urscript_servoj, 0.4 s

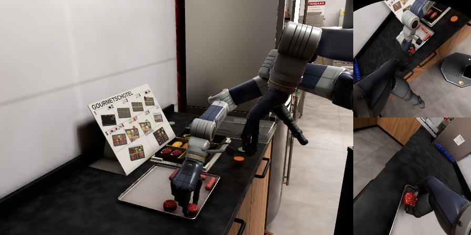R joints 22 61 -91 84 55 -50 10, 492 51 19, 0 0 -100, 57 82 0, 23, tips 15 21 125, 15 73 126, 6 44 74, -10 40 66, -21 39 60. L joints -61 98 58 125 -100 -114 -100, 303 186 272, -30 22 -93, -76 53 37, 96, tips 15 12 123, 21 -106 124, 4 -106 125, -13 -107 122, -28 -104 102. Torso joints 669. Base. Camera 567 792 549, -5 -95 -31, -100 6 -3
servoj([0.3774, 1.0727, -1.5832, 1.4632, 0.9636, -0.8703, 0.1821]) # right
rq_move(195) # right
set_thumb([0.015, 0.021, 0.125]) # right
set_index([0.015, 0.073, 0.126]) # right
set_middle([0.006, 0.044, 0.074]) # right
set_ring([-0.010, 0.040, 0.066]) # right
set_little([-0.021, 0.039, 0.060]) # right
servoj([-1.0688, 1.7025, 1.0094, 2.1821, -1.7447, -1.9880, -1.7419]) # left
rq_move(0) # left
set_thumb([0.015, 0.012, 0.123]) # left
set_index([0.021, -0.106, 0.124]) # left
set_middle([0.004, -0.106, 0.125]) # left
set_ring([-0.013, -0.107, 0.122]) # left
set_little([-0.028, -0.104, 0.102]) # left
set_torso([0.669])
set_base([0.000, 0.000, 0.0000])

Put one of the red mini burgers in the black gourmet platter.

servoj([0.3780, 1.1129, -1.5712, 1.4913, 0.9912, -0.9001, 0.1997]) # right
rq_move(236) # right
set_thumb([0.015, 0.025, 0.123]) # right
set_index([0.015, 0.068, 0.124]) # right
set_middle([0.006, 0.044, 0.071]) # right
set_ring([-0.010, 0.040, 0.063]) # right
set_little([-0.021, 0.039, 0.057]) # right
servoj([-1.0693, 1.7012, 1.0108, 2.1837, -1.7433, -1.9872, -1.7423]) # left
set_base([0.000, 0.000, 0.0001])
